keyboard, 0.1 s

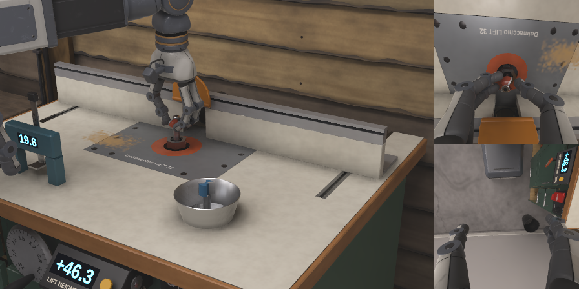R -245 246 480, 0 100 0, 54 0 84, 126, tips 0 -75 146, 12 74 147, -12 74 147. L -87 446 1144, -1 100 7, -84 -5 55, 21, tips 0 21 145, 12 -14 146, -12 -20 146. Camera 504, -1 40 92, 100 1 0

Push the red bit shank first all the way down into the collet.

L> w1 k1 x15
